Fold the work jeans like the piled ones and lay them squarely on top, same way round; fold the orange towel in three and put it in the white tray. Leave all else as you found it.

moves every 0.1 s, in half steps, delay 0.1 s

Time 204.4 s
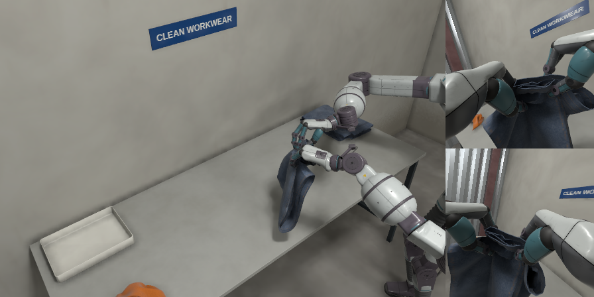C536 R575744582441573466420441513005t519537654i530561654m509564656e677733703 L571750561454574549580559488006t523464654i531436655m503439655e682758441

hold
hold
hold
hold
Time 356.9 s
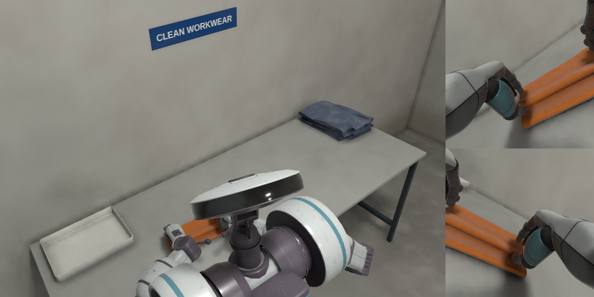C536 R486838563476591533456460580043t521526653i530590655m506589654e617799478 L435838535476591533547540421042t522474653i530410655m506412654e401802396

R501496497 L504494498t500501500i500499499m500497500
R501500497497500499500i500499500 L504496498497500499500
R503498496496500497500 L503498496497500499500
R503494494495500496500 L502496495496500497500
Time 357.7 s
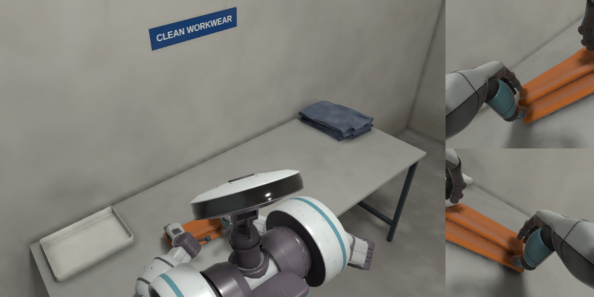C536 R488836560480594527454466582046t522525653i530591655m506591654e618797481 L437836532480594527548533419045t522475653i530409654m506409654e400801397

R506486490487500489500 L506486490488500491500
R503486494486500492500 L503488494485500490500
R501488497486500492500e494480535 L504486498486502492500
R499486498487500489500 L502486499486502492500e488484520
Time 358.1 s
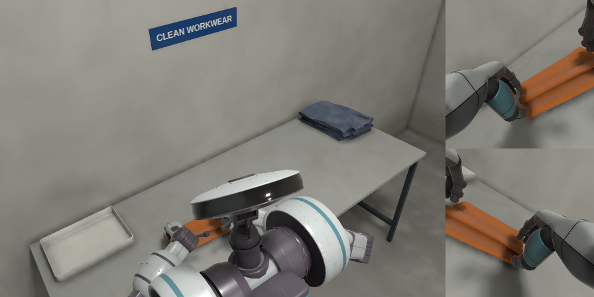C536 R489833558487598518453478585045t522525653i530591655m506591654e618792487 L438833530487598517549522416045t522475653i530409654m506409654e399799399

R500488500487500489500 L500486500486502492500
R500486500486500492500 L498486501488500491500
R500488500486500492500 L500488500487500489500
R500488500488498491500 L500488500488500491500
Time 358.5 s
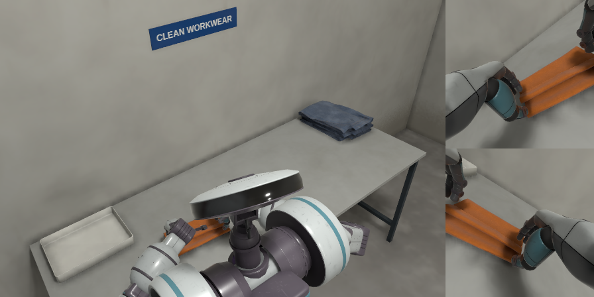C536 R489830557494599508452490587045t522525653i530591655m506591654e615790493 L438830529494599508550510414045t522475653i530409654m506409654e398797403

R498488501488498491500 L498486501489502492500
R499490503490500494500 L500492500490502494500
R498492501493500495500 L498492501493502495500
R500494500495500496500 L500496500495500496500
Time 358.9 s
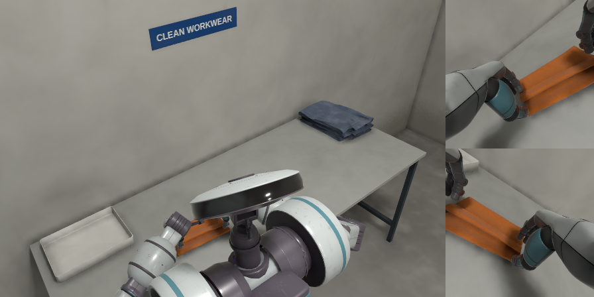C536 R489828557499600502451498587045t522525653i530591655m506591654e612788497 L438828529498600502549502413045t522475653i530409654m506409654e397795405

L500496500496500497500
hold
hold
hold
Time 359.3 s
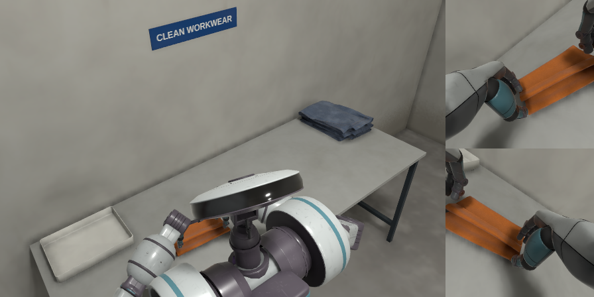C536 R489828557500600501451499587045t522525653i530591655m506591654e612788498 L438828529500600500550500413045t522475653i530409654m506409654e397795406

R498500501 L499500503
R496500502497500499500 L498500505
R496500505 L498500508499500498500
R494500506496500497500 L497500511496500497500
R490502507 L496502514496500497500
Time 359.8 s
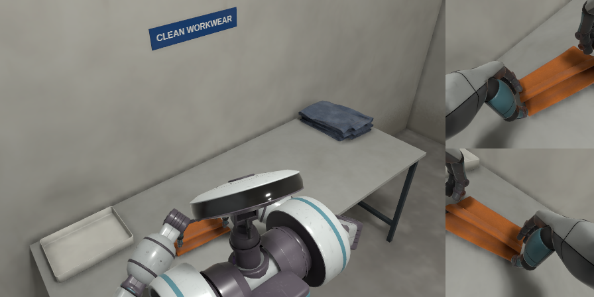C536 R489828558500600499451501587045t522525653i530591655m506591654e611788499 L438828530500600499549499413045t522475653i530409654m506409654e397795407

R489502508496500497500 L495502516496500497500
R487502509495500496500 L493504517495500496500
R485502510495500496500 L494502519495500496500
R483504511494500497500 L494506522495500496500
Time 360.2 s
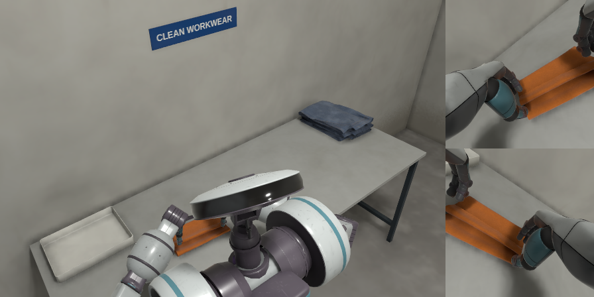C536 R486828559503600496451505587045t522525653i530591655m506591654e605789501 L437829534503600495549495413045t522475653i530409654m506409654e398793411

R483506511494500497500 L495506523495500496500
R486508512494500497500 L494506522495500496500
R487508509495500496500 L495508516494500497500e502490520
R490508510495500496500 L496510514494500497500e501490518
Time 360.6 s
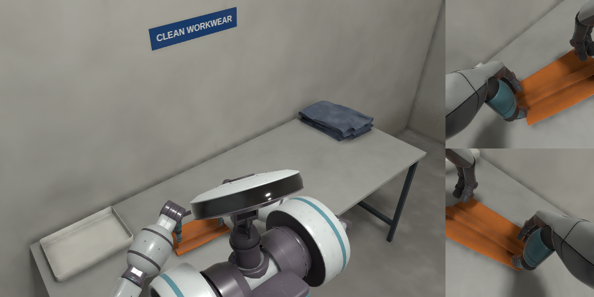C536 R483830561505599491451510587045t522525653i530591655m506591654e601790503 L436830538506600492549490413045t522475653i530409654m506409654e400793414

R490508507495500496500 L494510515495500496500
R493510508495500496500 L495512512495500496500
R494512506494500497500 L496512509495500496500
R496516505494500497500 L497514506495500496500
